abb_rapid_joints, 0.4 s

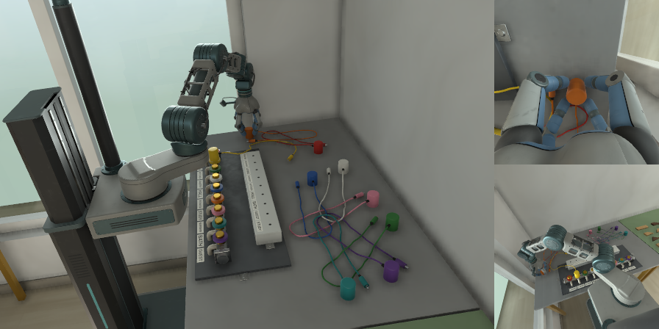R joints -23 -38 52 72 0 56 22, 447 490 27, 0 0 -100, 77 64 0, 44, tips 0 -31 157, 32 0 157, 0 32 157, -31 0 158. Torso joints 584. Base. Camera 291 -1046 782, 7 85 -52, 98 -14 -10
MoveAbsJ [-23.1,-38.0,51.8,72.3,-0.1,56.0,21.5], vmax, fine, tool0;
g_MoveTo 44.5;
Set_thumb [0.0,-31.3,157.5];
Set_index [32.3,0.0,157.1];
Set_middle [0.0,32.2,157.2];
Set_ring [-31.1,0.0,157.5];
Set_torso [583.9];
Set_base [0.0,0.0,0.0];

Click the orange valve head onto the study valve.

g_MoveTo 30.8;
Set_thumb [0.0,-22.9,157.5];
Set_index [25.9,0.0,157.1];
Set_middle [0.0,25.8,157.2];
Set_ring [-23.1,0.0,157.5];
